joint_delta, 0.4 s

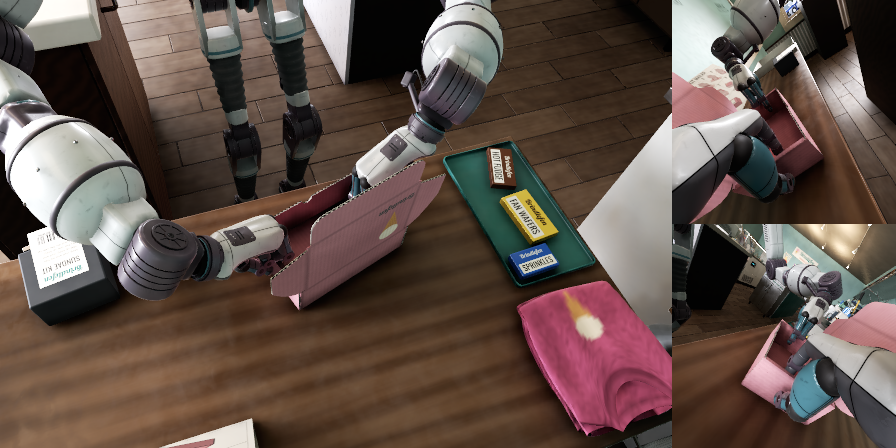R joints 58 44 -59 74 114 -70 -92, 676 -214 41, 5 26 -97, -18 95 24, 0, tips 25 47 152, 30 70 155, 9 57 78. L joints 43 27 -42 97 62 -70 -40, 629 10 45, 8 -2 -100, -18 98 -3, 11, tips 22 -38 152, 23 -84 154, 8 -55 87. Torso joints 551. Base. Camera 1097 -327 835, -48 26 -84, 42 91 4

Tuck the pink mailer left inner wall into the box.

R500493496486497495495500t499522491i499475489m500499502 L446512561493608581399489t500497499i501509498m500500501 T499 B500500500
